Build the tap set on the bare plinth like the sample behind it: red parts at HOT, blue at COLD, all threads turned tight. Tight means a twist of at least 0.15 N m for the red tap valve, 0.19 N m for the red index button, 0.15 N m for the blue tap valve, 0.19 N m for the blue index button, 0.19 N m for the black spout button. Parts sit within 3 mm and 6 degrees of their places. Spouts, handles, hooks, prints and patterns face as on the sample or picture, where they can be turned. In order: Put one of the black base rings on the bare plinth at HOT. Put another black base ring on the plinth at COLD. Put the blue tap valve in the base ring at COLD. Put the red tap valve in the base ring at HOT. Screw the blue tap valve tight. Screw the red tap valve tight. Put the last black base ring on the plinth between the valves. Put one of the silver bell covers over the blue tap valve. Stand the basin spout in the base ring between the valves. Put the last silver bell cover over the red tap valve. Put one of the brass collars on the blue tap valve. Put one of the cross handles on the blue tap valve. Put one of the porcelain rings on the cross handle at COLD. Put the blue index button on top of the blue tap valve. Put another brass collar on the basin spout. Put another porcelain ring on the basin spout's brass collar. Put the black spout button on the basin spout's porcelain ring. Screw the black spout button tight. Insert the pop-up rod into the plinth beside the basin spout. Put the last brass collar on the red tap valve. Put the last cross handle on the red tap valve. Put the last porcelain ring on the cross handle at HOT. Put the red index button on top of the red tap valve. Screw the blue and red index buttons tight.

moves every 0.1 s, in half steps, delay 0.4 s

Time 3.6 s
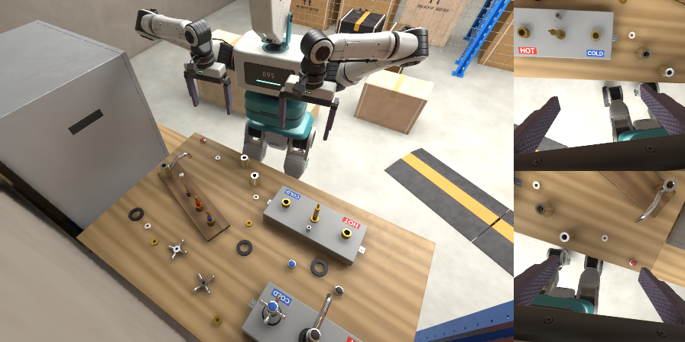C551 R455650445500600500407500538128e402596496 L533641401500600500407500537128e603588426

hold
R501500493
R505500481
R514500460
R522500435
R527502418
R528502409e551494434
R529500406e558496436
R531500406e562502434
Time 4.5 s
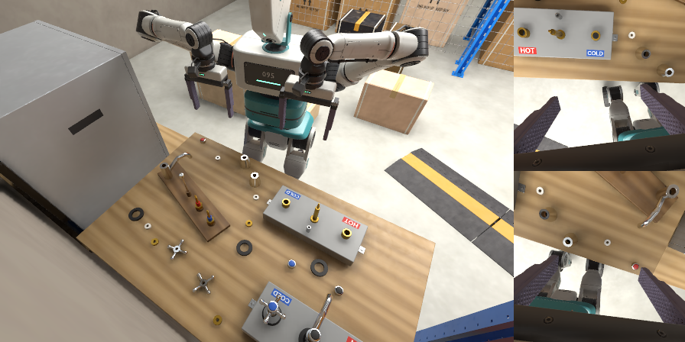C551 R457650439500600500407500538128e404596492 L533641401500600500407500537128e603588426

R530500404e566508435
R530500404e574512436
R530500408e578516441
R528500413
R522500431
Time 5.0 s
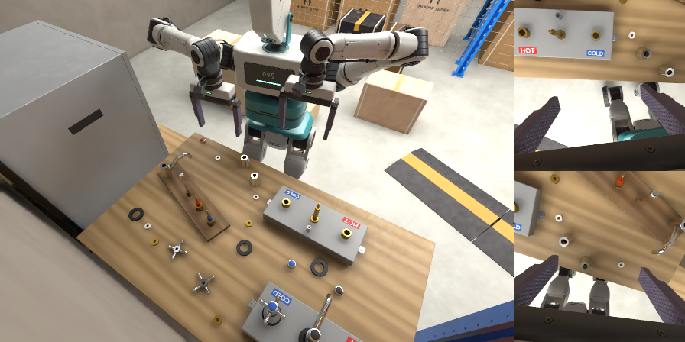C551 R465650414500600501407500538128e419595474 L533641401500600500407500537128e602588426

R514500454
R506498476
R501500491
R499500498
hold
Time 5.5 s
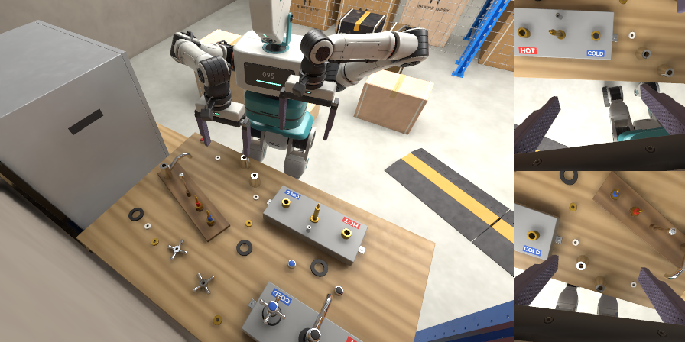C551 R473650391500600501407500538128e442601457 L533641401500600500407500537128e602588426

hold
B500500503
B499500510
B498500519
B497500529
R503500501 L503500501 B496500538
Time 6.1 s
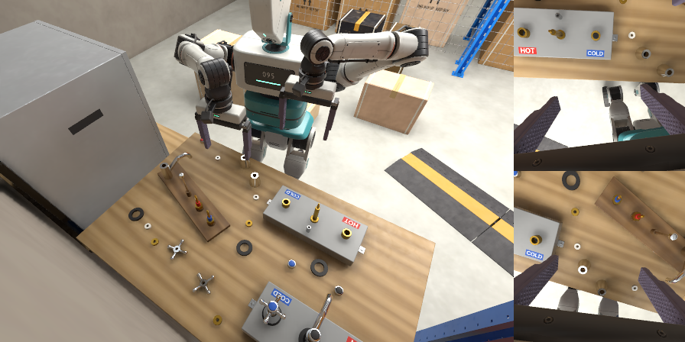C551 R473650390500600500407500538128e443601456 L533641401500600500407500537128e603588427

B495500547
R504500499 B494500555
B493499562
L502500500 B492499567
B492500572
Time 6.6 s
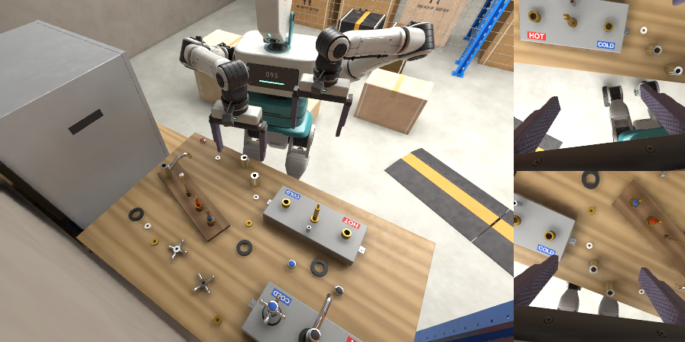C551 R489650387500600500404500526128e451601449 L547642405500600500403500526128e613588439

B492500576
R502500500 B492499579
B491499580
L500498502 B491499580
B491499579
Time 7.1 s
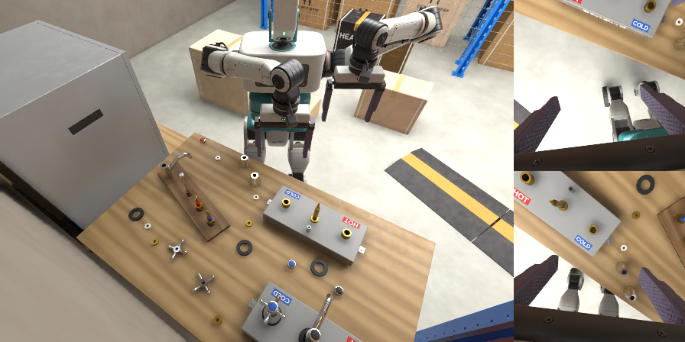C551 R524650386500600500400500500128e471601437 L575642419500600500400500500128e630588469

B492500577
L498500500 B492500574
B493500570
B493499564
B494499557
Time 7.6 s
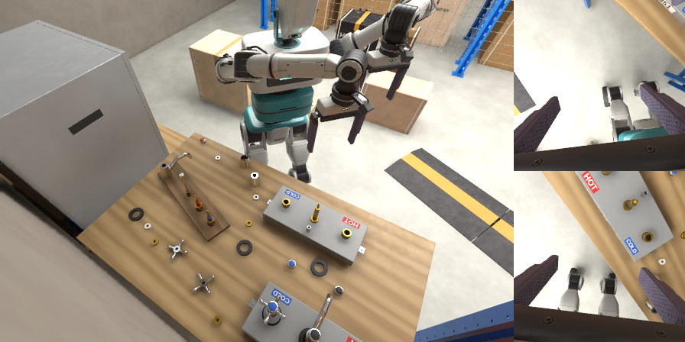C551 R558650396500600500404500473128e491601431 L599641442500600500404500473128e638589500

R498500499 B494500549
B495500541
R498500499 B497500533
L499500497 B498500524
B499500514
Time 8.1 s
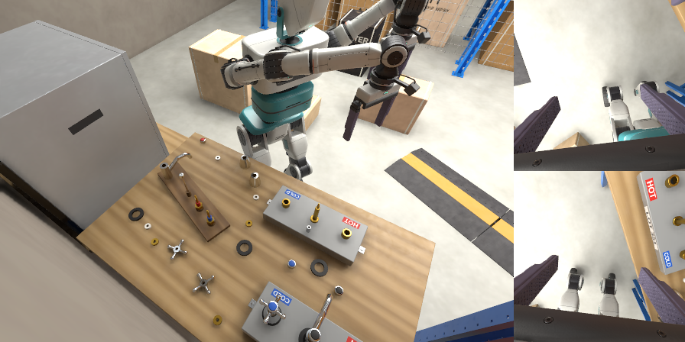C551 R586650412500600500413500450128e514601429 L614641466500600500413500450128e637589534

R498500499 L500500497 B501500505
L498500499 B509500500
B522500499
B537500500
B548500501
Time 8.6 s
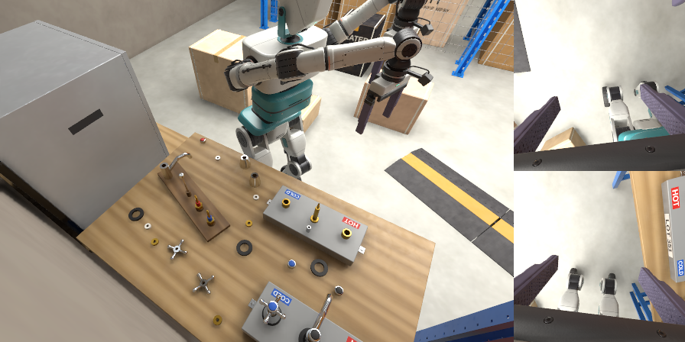C551 R595650420500600500418500442128e523601430 L619641476500600500419500442128e635588548

B556500501
B560500501
B561500501
B557500500
B551500500
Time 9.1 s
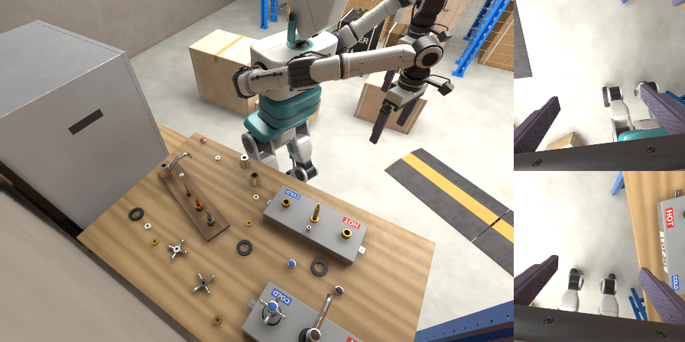C551 R607650403500600500418500442128e535601413 L630641459500600500419500442128e647588531

R499498502 B541500501
B529500501
B515500500
B505500497
B501500489
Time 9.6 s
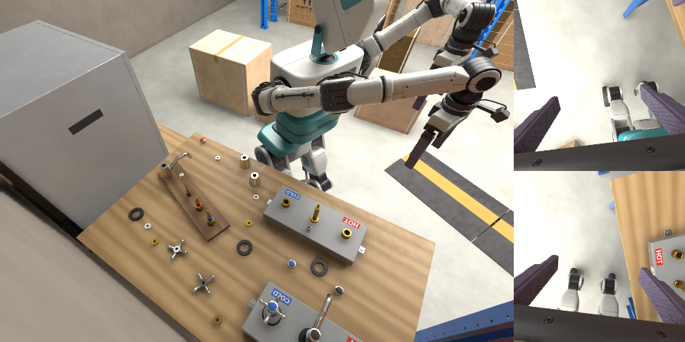C551 R625650378500600500418500442128e553601389 L648642435500600500419500442128e664588507

B503500478
B507500466
R499502494 L501502496 B511500455
L498500496 B513499445
B514499437
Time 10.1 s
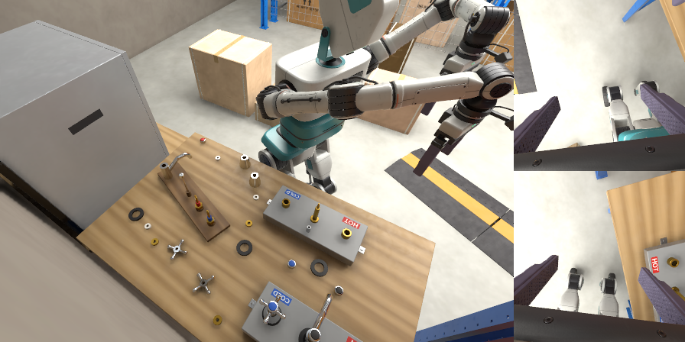C551 R625650374500600500417500444128e554601386 L649641430500600500417500443128e666588503

R497500501 B515499431
R497500501 B516499427
B517499424
B517499423
B517499423
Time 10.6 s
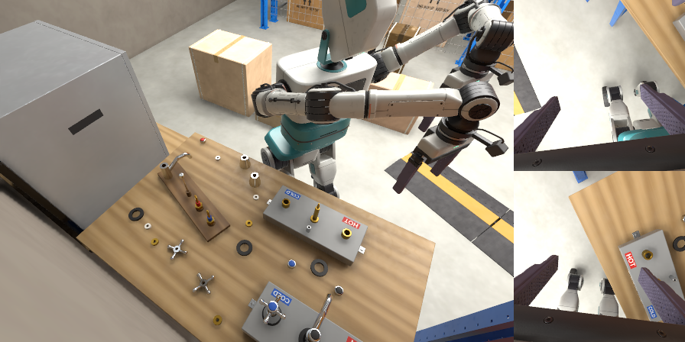C551 R602650354500600500407500464128e535601381 L638641403500600500407500463128e672588469

L500500500 B516499426
B515499431
B513499438
B511499446
B509499456
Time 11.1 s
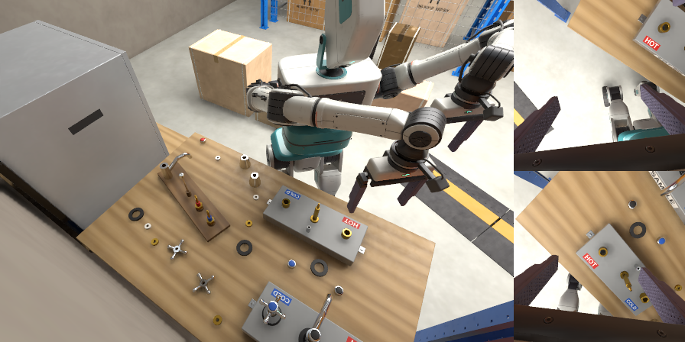C551 R571650337500600500401500490128e515601381 L619641375500600500401500489128e669588434

R502500500 B507500466
L502500502 B505500477
R504500502 B503500489
L502500502
hold
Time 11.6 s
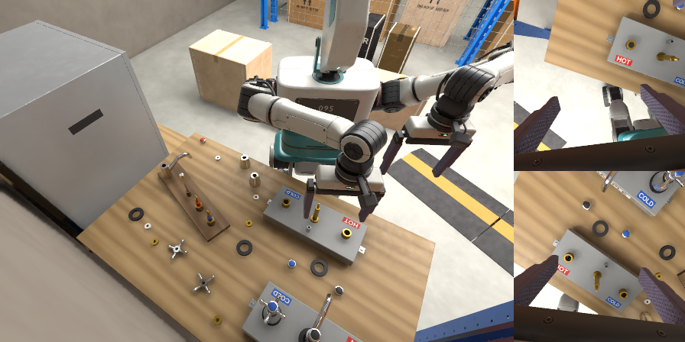C551 R542650331500600500401500512128e495601387 L597641357500600500401500511128e657588400

hold
hold
R486504504500500500460 L491510493500500500460
R471510508500500500460 L480524486500500500460
R443520513500502500460 L464542474500500500460
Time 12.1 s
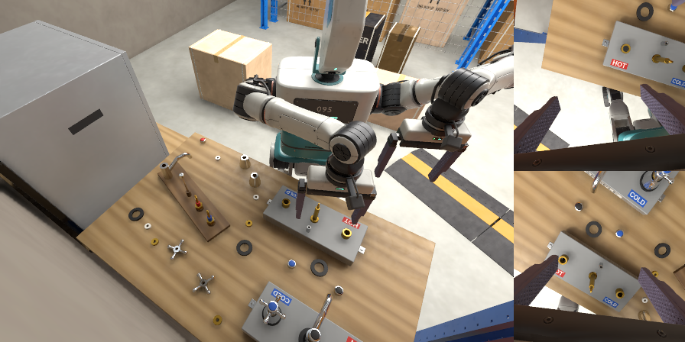C551 R540650331500600500401500513128e494601387 L596641356500600500401500513128e656588398

R422528520500504500500 L451558466500500500460
R408532524500506500460 L440570459500500500471e450508456
R404534524502508500473 L438574455e444510455
R403534526502512500500 L438574455e442516453
R403536526502514500500 L438574455
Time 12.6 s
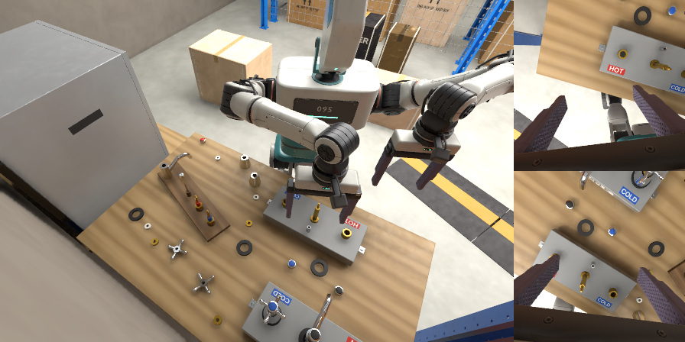C551 R531653333500600499401500514114e486601388 L590648352500600500401500513094e653589394

R403536526500516500500e419514543 L438574455
R403534526500516500500e425514546 L438574455
R402532524500516500500e431520545 L438574455
R402534524502518500500e435524547 L438576455
R403536526502518500500e442524548 L438576455
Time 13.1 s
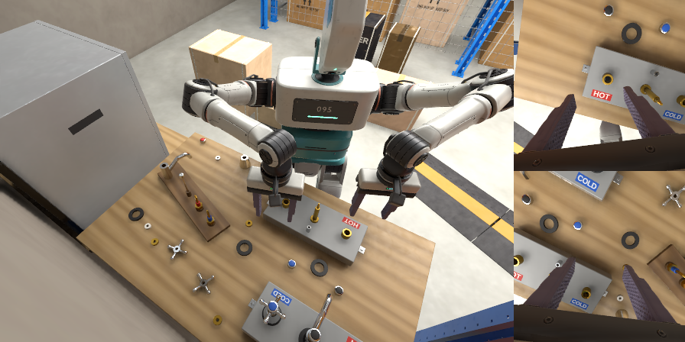C551 R502664341500600499403500526076e455605398 L571670339500600501401500513076e634595379

R403536526500516502500 L438574455
R405534526500516502500 L440576457
R402534524502518502500 L447580460
R402534524502516500500 L462580471
R402534524500516500500 L480572484
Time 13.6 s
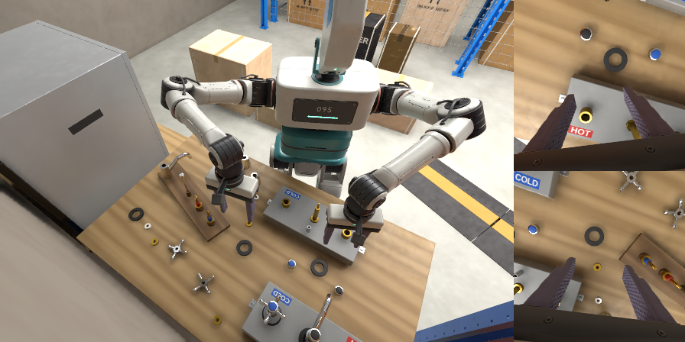C551 R478672347501600500408501540076e440610409 L556689328500600501401500513076e619605370

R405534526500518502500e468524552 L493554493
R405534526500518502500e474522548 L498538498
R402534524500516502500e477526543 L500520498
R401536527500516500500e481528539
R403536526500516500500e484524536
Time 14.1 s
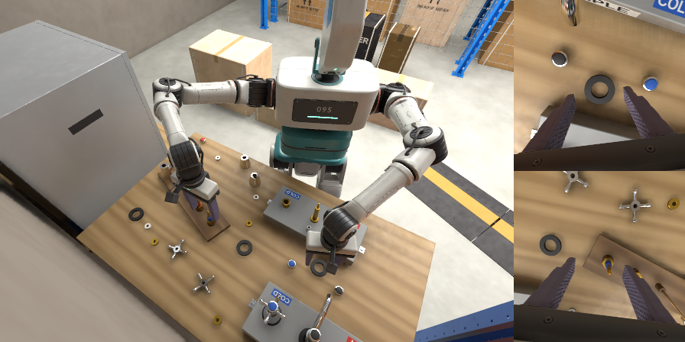C551 R452682354501600500416501554076e427619423 L546710321500600501401500513076e603621365

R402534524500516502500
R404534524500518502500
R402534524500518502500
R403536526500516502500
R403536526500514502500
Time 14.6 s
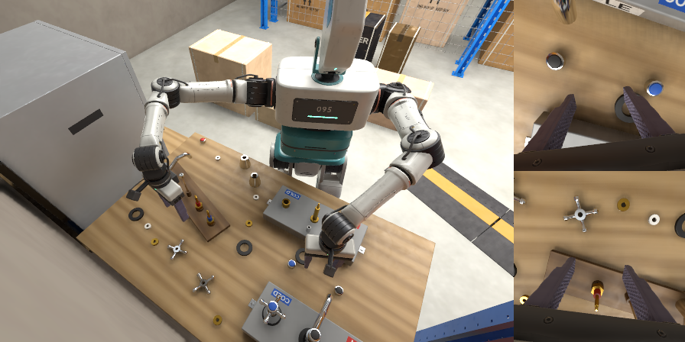C551 R425692361501600500425501566076e421625435 L545713321500600500401500513076e603624364

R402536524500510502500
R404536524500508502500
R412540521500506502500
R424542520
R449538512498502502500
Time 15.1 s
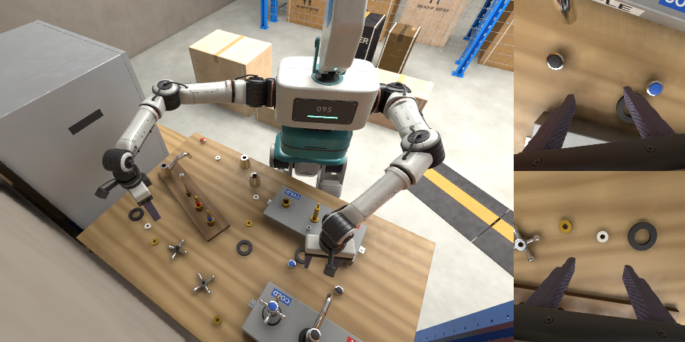C551 R396702369501600500436500577076e420631440 L545713321500600500401500513076e603624364

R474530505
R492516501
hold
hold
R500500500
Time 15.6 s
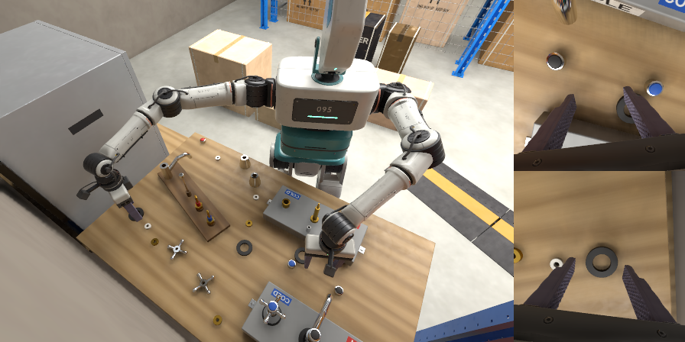C551 R379713373500600500439500579076e420635435 L545713321500600500401500513076e603624364

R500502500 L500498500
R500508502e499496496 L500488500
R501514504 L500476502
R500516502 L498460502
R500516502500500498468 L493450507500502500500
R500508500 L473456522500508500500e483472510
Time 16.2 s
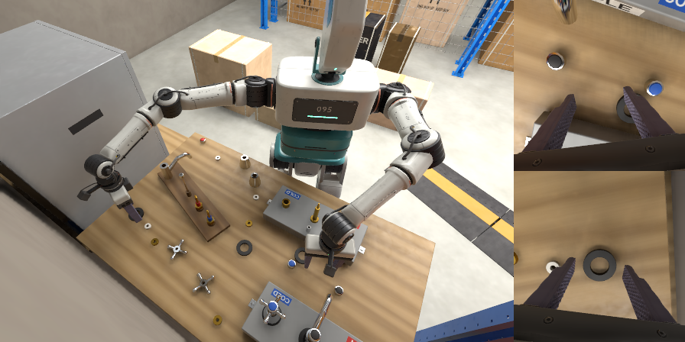C551 R379714373500600500439500579076e420635435 L545713321500600500401500513076e603623364

R500502500500500500500 L454474538502514500500e469478512
R500502500 L447498543500516500500e467492508
L452518538500516500500
L471538524
L485550510
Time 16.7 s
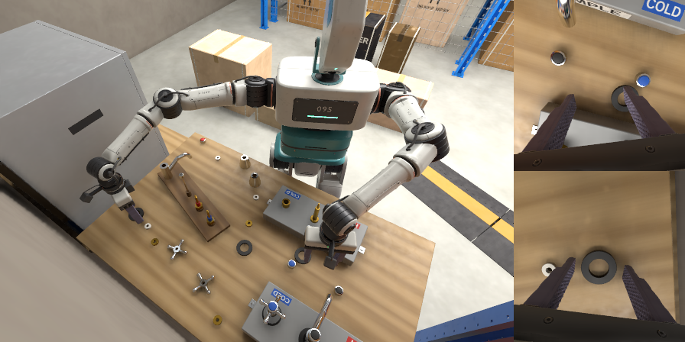C551 R379717374500600500439500579068e420636435 L541702324500600500401500517076e600617366

L496546502
R500502500500500500490 L500532500
L500516500
hold
hold
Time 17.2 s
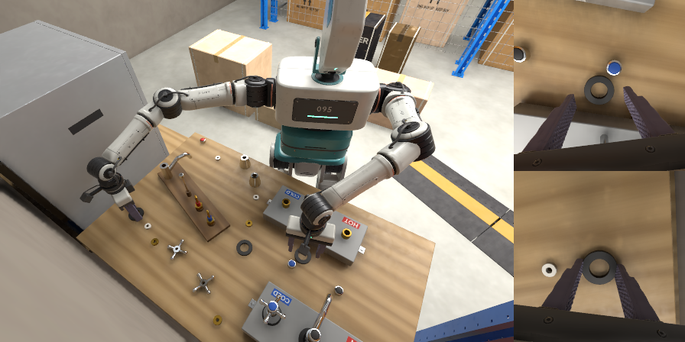C551 R379717374500600500439500579051e420635435 L533710331500600500403500525076e595621366

hold
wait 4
L500508500
L500514498
L500518498
L500514500500502500467
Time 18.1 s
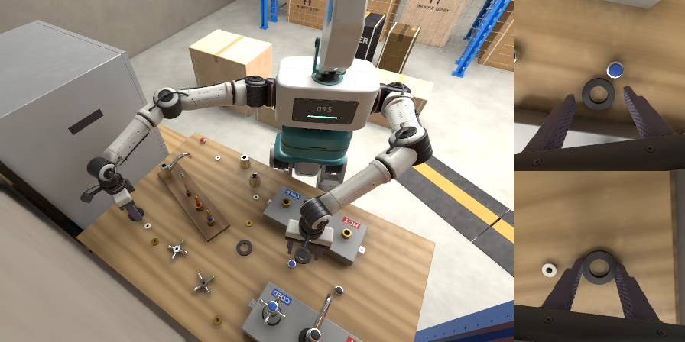C551 R379717374500600500439500579051e420635435 L533713331500600500403500525076e595622366

L500508500
L500504500500500500500
hold
hold
hold
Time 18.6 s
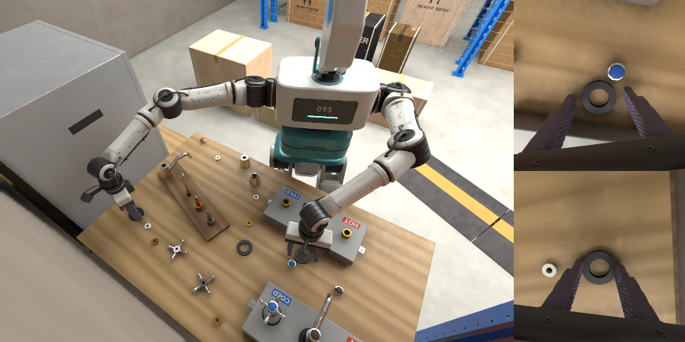C551 R379717374500600500439500579051e420635435 L533717331500600500403500526076e595624366

hold
hold
R502488500 L500488500
R508470499 L500472500
R530452500500498500500 L500450500
R559442501500496500500 L504436501
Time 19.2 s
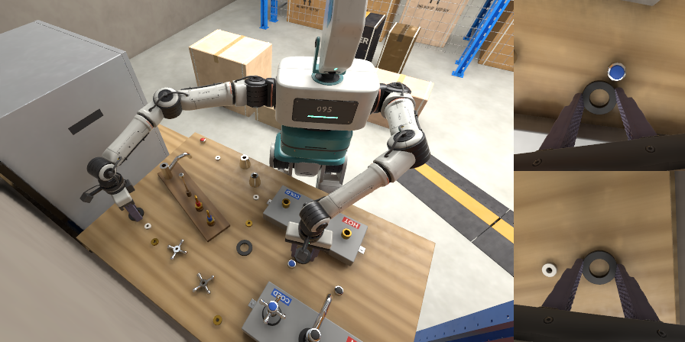C551 R379717374500600500439500579051e420635435 L533717331500600500403500526051e595624366

R581444500500492500500 L525440509
R593450500502488498500 L548452516500502500500e551450506
R597452502502484498500 L571466523500506500500
R599454502502480498500 L587476531502508500500
R599454502502478498500 L593482537502508500500
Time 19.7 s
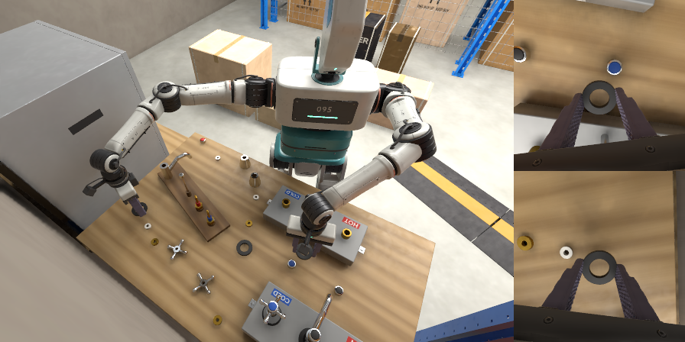C551 R390705374499600499436500577051e419633444 L535704332500600500403500526051e599617367

R599456502500478498500e501488506 L593486537502508498500
R597460502500478498500 L589494533502508498500
R597464502502478498500 L578502530502506498500
R601478499502478498500 L553514520e544494515
R603492501502476498500 L527518509
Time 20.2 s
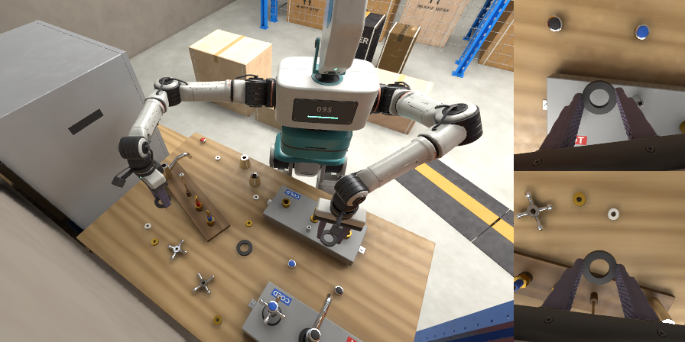C551 R416692374499600500424499565051e418633449 L558697340499600500405500532051e623606370

R605500501502476498500 L508514503
R605502501500478498500e508476469
R607504503500478498500e510474465
R609508502500476498500e513470458
R607512501500476498500
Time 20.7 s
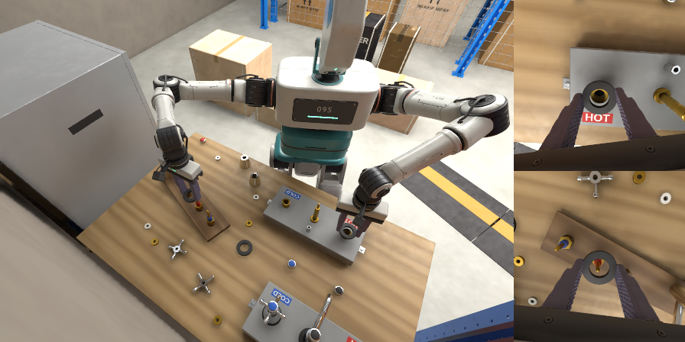C551 R444687375499600500412499547051e419629444 L570700345500600500406500535051e634605372

R607512501500478498500 L500500500
R607512501502478498500
R607510501502476498500
R607512501499476496500e545472428
R607512501499478496500e551474427
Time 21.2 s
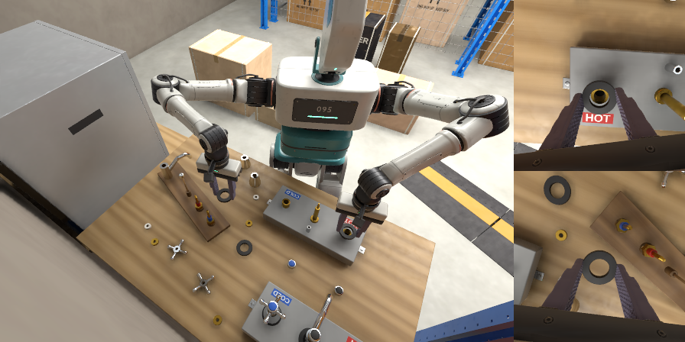C551 R470689375499600500404499529051e422622435 L570700345500600500406500535051e634605372

R607512501500482498500e561476424
R607514501500486498500e567480425
R601518501500492498500
R587524501500494498500
R558528499
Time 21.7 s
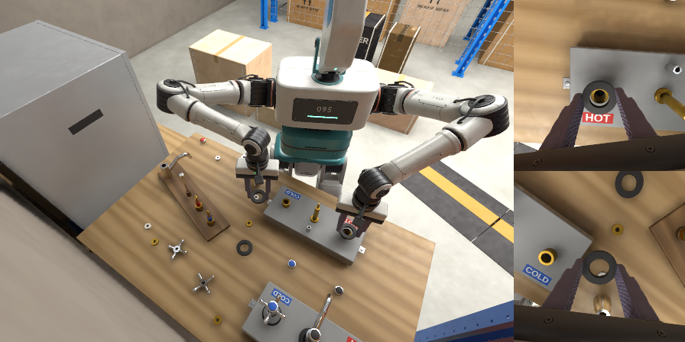C551 R499692375499600501400499508051e434615415 L570700345501600500406500535051e634604372

R530526498
R510516501
hold
hold
hold
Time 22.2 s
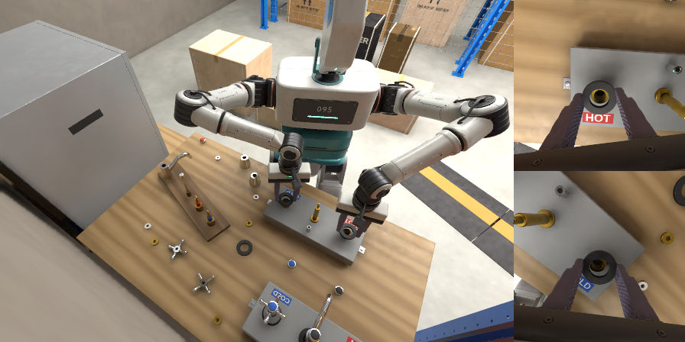C551 R521698376500600501400500501051e451613397 L570700345500600500406500535051e634605372

R498502498 L500502500
R496504499 L498504500
R496508501 L498508500
R498510500 L500510500
R500510500 L500510500
R500508500 L500510500
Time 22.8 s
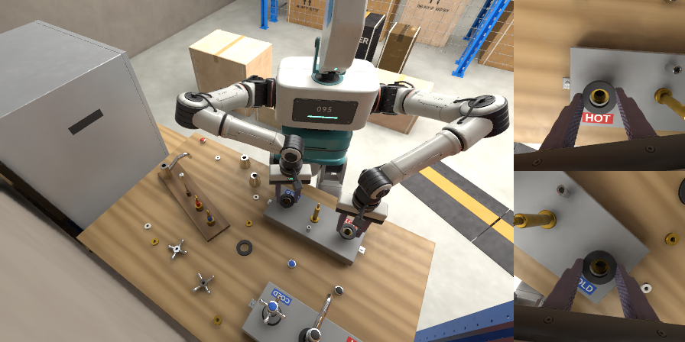C551 R521700375500600500400500501051e452614396 L570700345500600500406500535051e634605372

R500512500 L500510500
R500500500 L500496500
hold
hold
hold
